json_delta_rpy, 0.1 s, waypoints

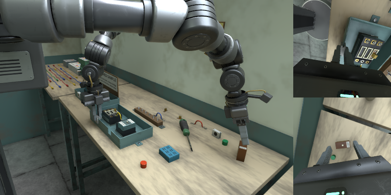R 703 -378 910, 22 -26 -94, -76 -65 0, 68. L 305 62 867, 0 1 -100, 99 14 0, 12. Camera 125 -730 1272, 44 82 -36, 88 -47 2

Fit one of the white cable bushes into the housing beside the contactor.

{"right": {"position": {"x": 0.0, "y": -0.1, "z": 0.2}}, "left": {"position": {"x": 0.2, "y": -0.1, "z": -11.0}, "rotation": {"roll": 0.0, "pitch": -0.2, "yaw": 0.5}, "grip": 0.00}}
